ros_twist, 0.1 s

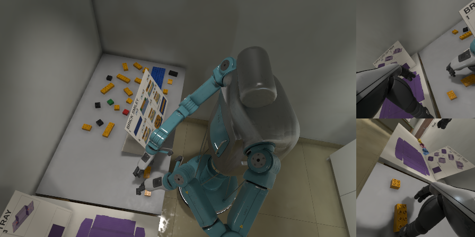R 493 73 60, 0 0 -100, 75 66 0, 78, tips 15 0 124, 21 93 125, 4 94 125. L 464 233 243, -1 0 -100, -100 0 1, 96, tips 15 12 123, 21 -106 124, 4 -106 125. Base. Camera 502 516 1232, -16 -53 -83, -99 12 11

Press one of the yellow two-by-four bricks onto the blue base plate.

right_twist: {linear: {x: -0.007, y: -0.005, z: 0.009}, angular: {x: 0.02, y: 0.00, z: -0.70}}
right_gripper: {position: 0.079}
right_thumb: {thumb_x: 0.000, thumb_y: 0.000, thumb_z: 0.000}
right_index: {index_x: 0.000, index_y: 0.000, index_z: 0.000}
right_middle: {middle_x: 0.000, middle_y: 0.000, middle_z: 0.000}
left_twist: {linear: {x: 0.000, y: 0.000, z: 0.000}, angular: {x: 0.00, y: 0.00, z: 0.00}}
left_gripper: {position: 0.096}
left_thumb: {thumb_x: 0.000, thumb_y: 0.000, thumb_z: 0.000}
left_index: {index_x: 0.000, index_y: 0.000, index_z: 0.000}
left_middle: {middle_x: 0.000, middle_y: 0.000, middle_z: 0.000}
cmd_vel: {linear: {x: 0.000, y: 0.000}, angular: {z: 0.00}}
